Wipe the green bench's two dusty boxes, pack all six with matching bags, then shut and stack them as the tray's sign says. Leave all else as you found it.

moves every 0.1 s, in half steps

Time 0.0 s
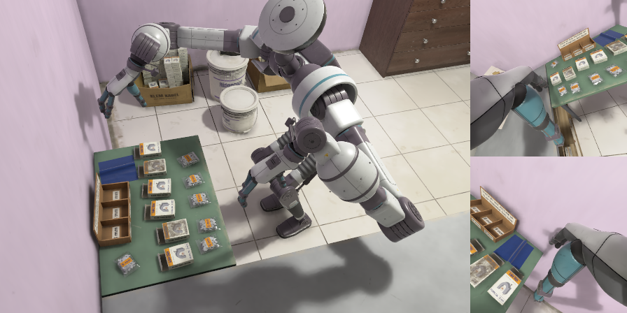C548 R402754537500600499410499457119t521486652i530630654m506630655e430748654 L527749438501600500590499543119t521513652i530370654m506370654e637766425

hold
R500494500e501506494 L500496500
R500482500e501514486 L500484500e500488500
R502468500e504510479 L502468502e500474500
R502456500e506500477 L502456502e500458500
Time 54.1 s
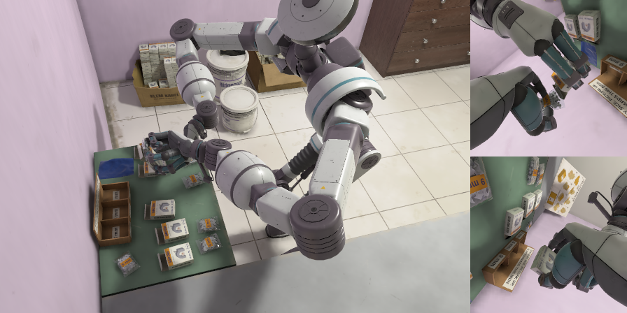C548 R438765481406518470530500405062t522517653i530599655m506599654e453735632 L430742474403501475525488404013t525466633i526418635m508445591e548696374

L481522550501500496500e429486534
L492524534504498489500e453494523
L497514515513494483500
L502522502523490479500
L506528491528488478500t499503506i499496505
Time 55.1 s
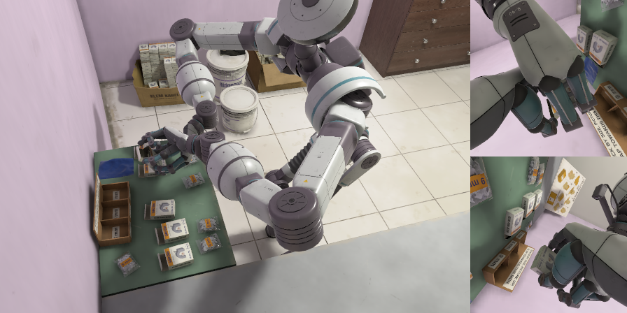C548 R438765481406518470530500405062t522517653i530599655m506599654e453735632 L429752480408526470532503405041t520484650i522400650m508446593e539696378

hold
L502498500t499501500
L506496501t500501500
L509494502
L509494504t500501500
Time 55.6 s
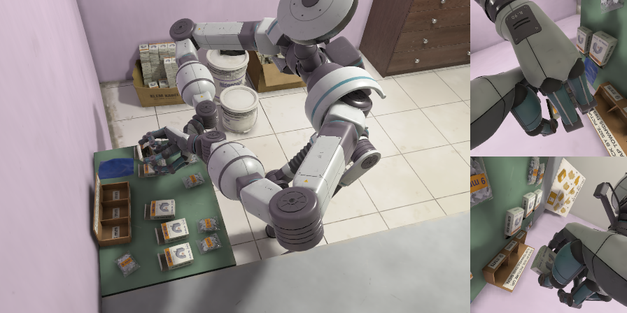C548 R438765481406518470530500405062t522517653i530599655m506599654e453735632 L430752480408526470532503405043t520486650i522399651m508446593e539695378

L509494504
L513492504
L517488503
L527476503
L538466497
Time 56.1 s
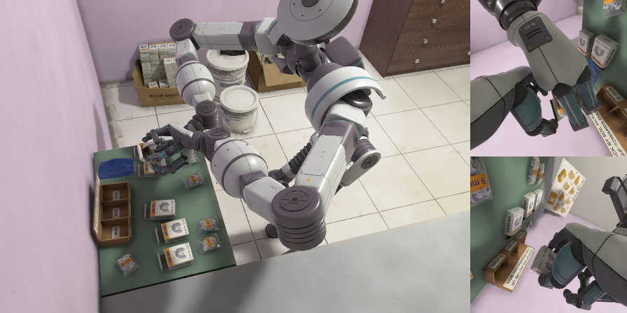C548 R438765481406518470530500405062t522517653i530599655m506599654e453735632 L434749481408526470532503405044t520486650i522399651m508446593e541693377

L545458469
L540460444
L526474452
L510492480
hold
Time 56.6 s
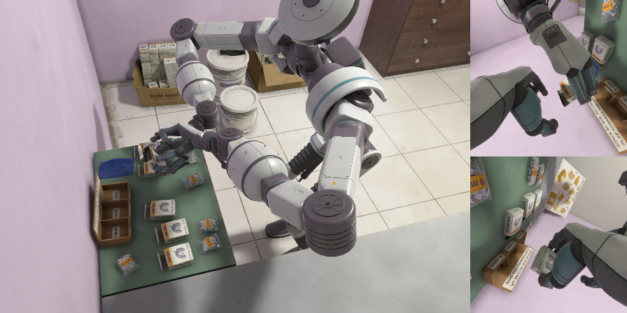C548 R438765481406518470531500405062t522517653i530599655m506599654e453735632 L443741473408526470532503405044t520486650i522399651m508446593e556689372

hold
R498500500 L498500500
hold
L504498497
L504498497
